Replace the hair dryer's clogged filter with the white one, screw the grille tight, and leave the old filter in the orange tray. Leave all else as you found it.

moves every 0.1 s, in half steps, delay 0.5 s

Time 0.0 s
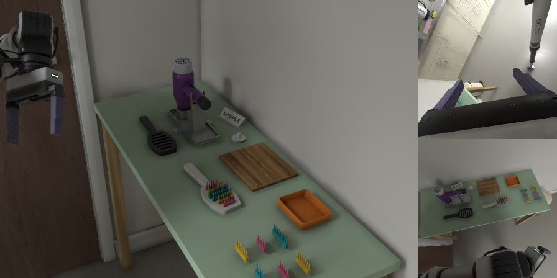C532 R413631457506571430413538532110e364632564

hold
R507500511506500497500
R517498530517500490500
R534494558532502479500
R551492586550504469500
R563490606563506463500
R569486618571506462500e479426492
R573484625575506462500e475426487
R573480625577506462500
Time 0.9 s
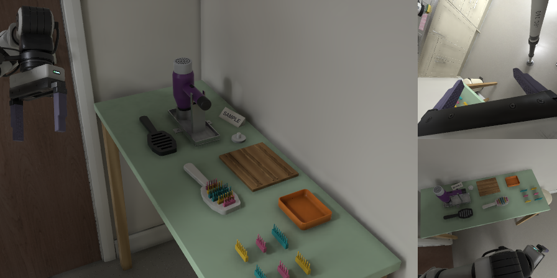C532 R416631461509577436415540535110e364630564

R566478616572506468500
R557480603563504473500
R545484580551502479500
R530488554536502486500
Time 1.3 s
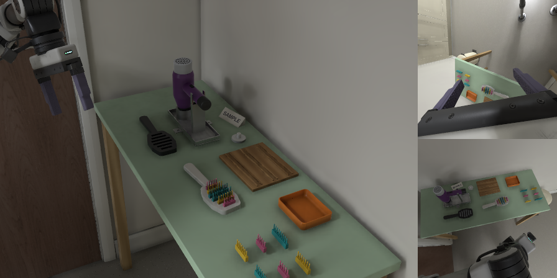C532 R429629484530592474428539557110e361617563

R517494530521502492500
R507498513
hold
R500500500
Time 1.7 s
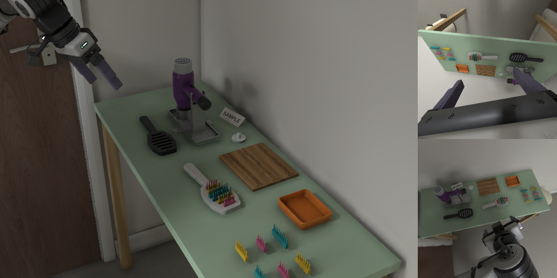C532 R442624507550585516438522575110e356606561

hold
hold
hold
B501499500
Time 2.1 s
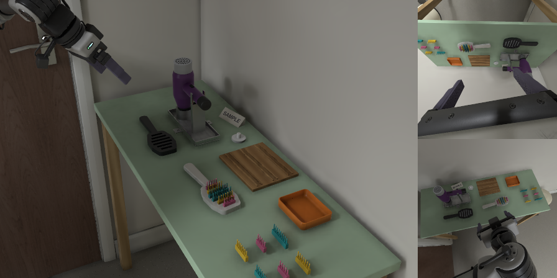C532 R445623512554580526439515578110e354604560

B507494500
B517486500
B529477500
B538469500
B543465501
B543464501
B541466500
B535471500
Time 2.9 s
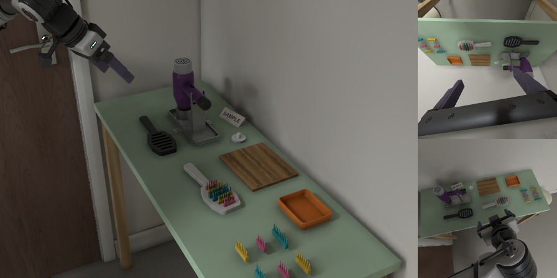C532 R449623512554580527440515578110e358604560

B525479500
B513489500
hold
hold
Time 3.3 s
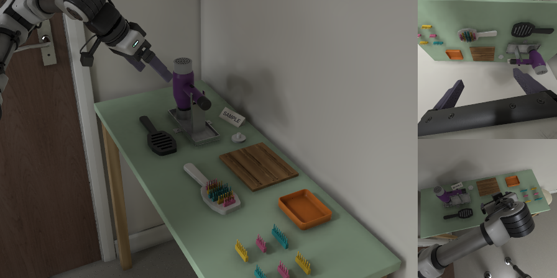C532 R471623515554580527439515578110e380604563

hold
hold
hold
hold
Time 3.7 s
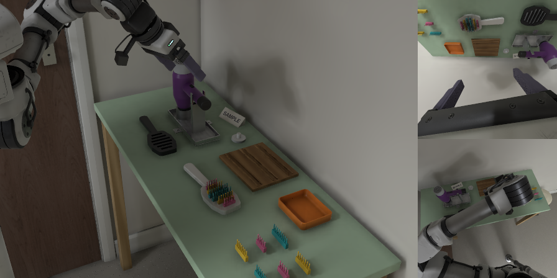C532 R487624517553580526439515578110e395604564

R498502516498500504500
R496504538495498506495
R494512568491496511500
R492520592488494515490
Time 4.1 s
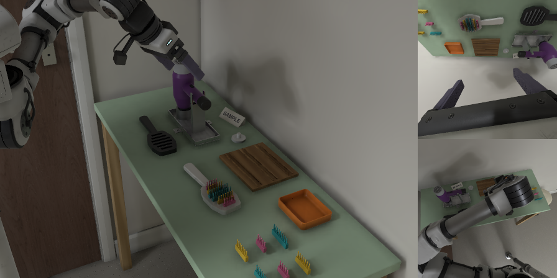C532 R486623517554580527439515578110e394604564

R490524610488494519500
R489526617488494521496
R489526619486494521500
R489526617486492521495e474500499
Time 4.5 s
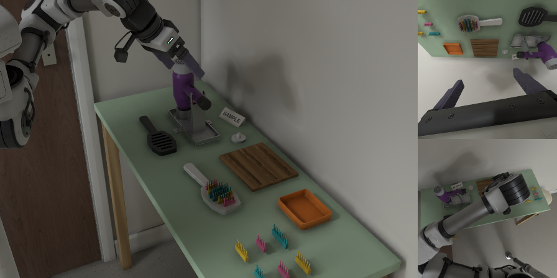C532 R485624520552582525439515578110e393605565

R489526619488492521500e482486496
R489522619490492521496
R489524619490492521500
R489526617488492521496e521478494
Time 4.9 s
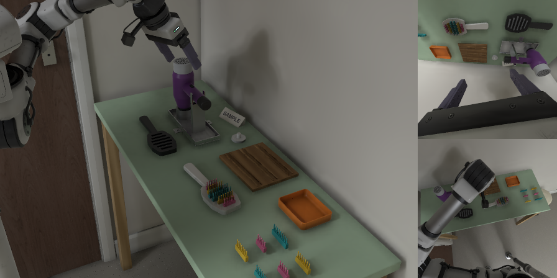C532 R484628542540590520434513574096e386613567

R489524617490492521500e533474494
R489522616492492519497e549484495
R493528598492494519500e561502499
R494530576492494517500e555508498
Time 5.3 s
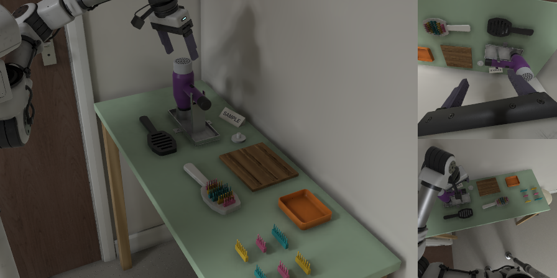C532 R481633567525596512428510569087e383613567

R497532542495496511500
R500530514499498506500
R502520500
hold
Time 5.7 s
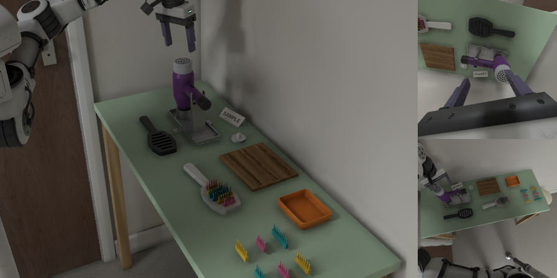C532 R479639592509599504423504564080e390610567

hold
hold
hold
hold
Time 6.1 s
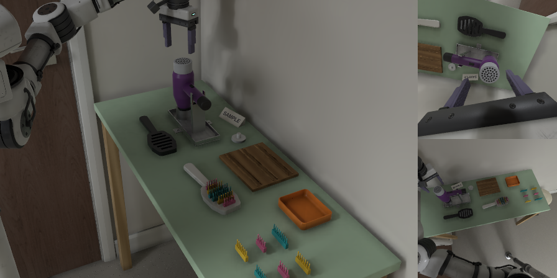C532 R478645603500600499421500561080e398612567

hold
R503516506
R506532515500500500493
R508550517
R507558513502500500488
R503552506
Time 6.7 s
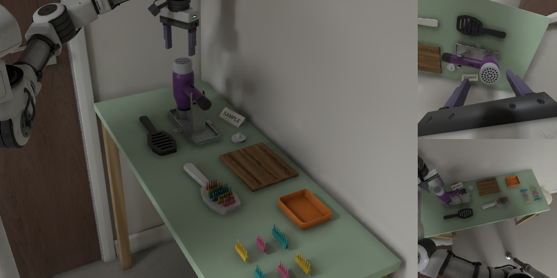C532 R478646603500600500421500561080e398612567

R500538502
R500520500
hold
hold
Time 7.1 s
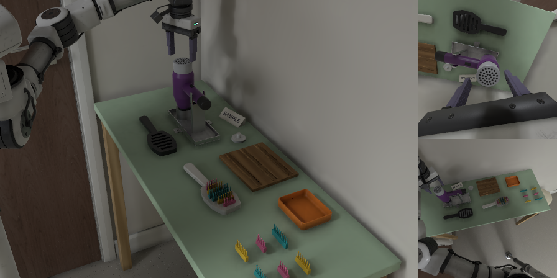C532 R479654606500600500421500561068e399615567

R500498500500500500460
R500500500500500500460
R500500500500500500460
hold
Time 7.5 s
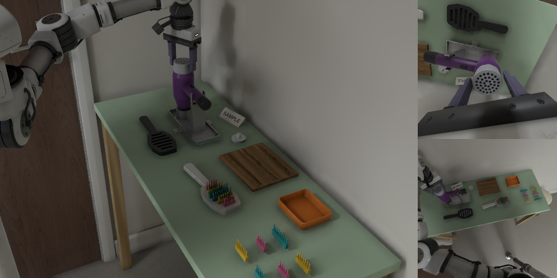C532 R479660606500600501421499561068e398619568

R500500500500500500460
R500500500500500500490
R500500500500500500490
R500500500500500500490
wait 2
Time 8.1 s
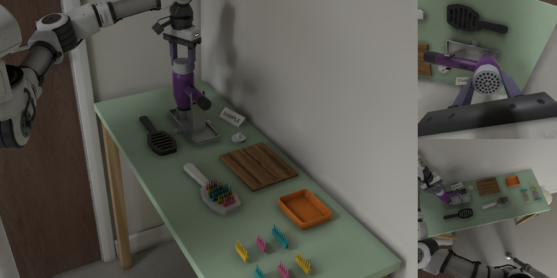C532 R479660606500600501421499561056e398619568

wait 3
R500500500500486500500
R500500500500470500500
R502498500500450500500
R502498500500434500500
R502498500500416500500
R502498500500402500500
R502498500500394500500
R500498500500390498500
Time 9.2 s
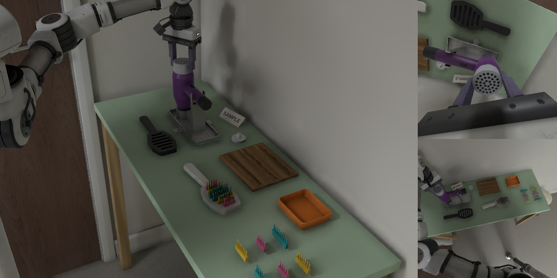C532 R479660606500600501413499550056e398619568

R500498500500390498500
R500498500500390498500
R502498500500390500500
R502498500500390500500
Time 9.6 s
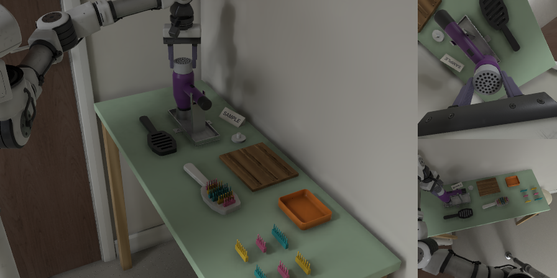C532 R480660606499600501401499489056e398618568

R502498500500390500500
R500498500500388498500
R500498500500388498500
R500498500500390500500
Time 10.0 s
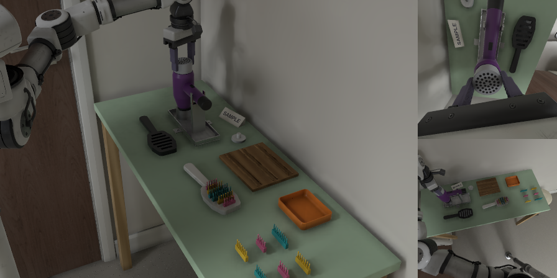C532 R480660606500600501439501421056e398617568

R502498500500390500500
R502498500500390500500
R500498500500390500500
R500498500500390500500
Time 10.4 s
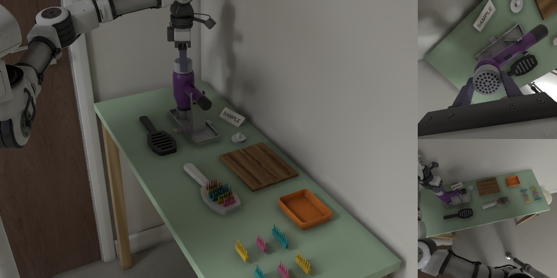C532 R480660606500600501516501401056e398615567

R500498500502390500500
R500498500502390500500
R500498500500390500500
R500498500500390500500e498494498
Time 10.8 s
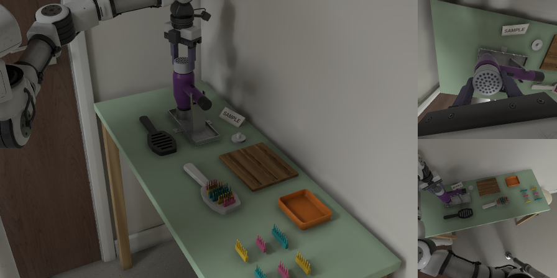C532 R480660606499600501582501443056e399613567

R500498500502390500500
R500498500500390500500
R500498500500400500500
R500498500500414500500
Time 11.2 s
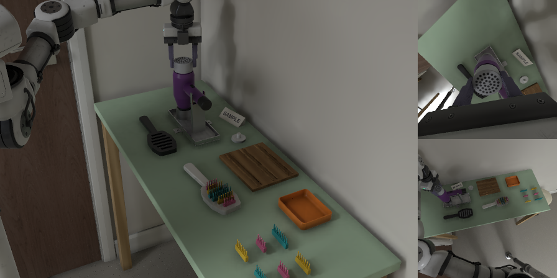C532 R480660606500600501598500519056e398610566

R500498500500436500500
R500498500500456500510
R500498500500478500500
hold
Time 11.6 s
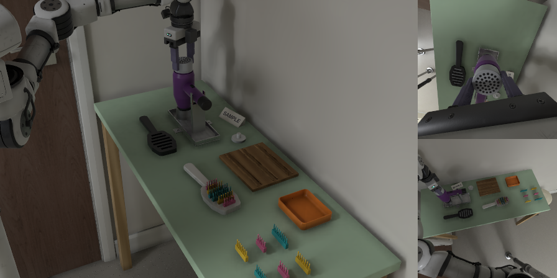C532 R480660606500600501555500583056e398608566

hold
hold
hold
R500500500500504500500
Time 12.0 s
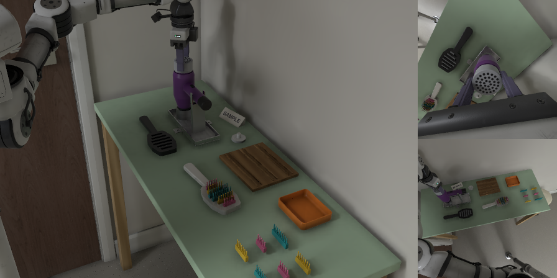C532 R480660606500600501516499599056e399606565

R500500500500532500500
R500500500500566500500
R500502502500590500500
R500502502500604500500
R500500500500610500500
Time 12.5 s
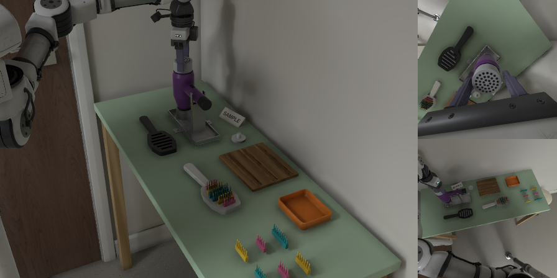C532 R480659606500600501515499599066e399606565

R500500500500610500500
R500500500500610500500
R502500500500610500500
R502500498500610500500
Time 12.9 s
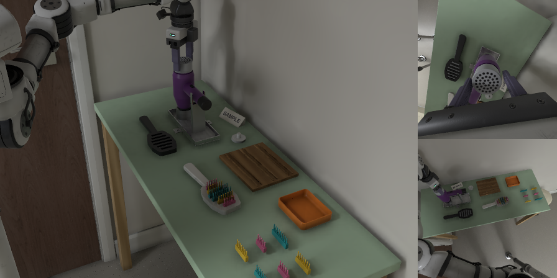C532 R480659606500600501554500584066e399608565

R500500498500610500500
R498500500500610500500
R500500500500610500500
R502500500500610500500
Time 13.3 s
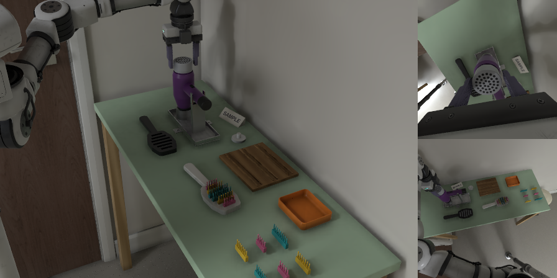C532 R480659607500600501598500520066e398610566

R500500500500610500500
R500500500500610500500
R500500498500610500500
R500500498500610500500
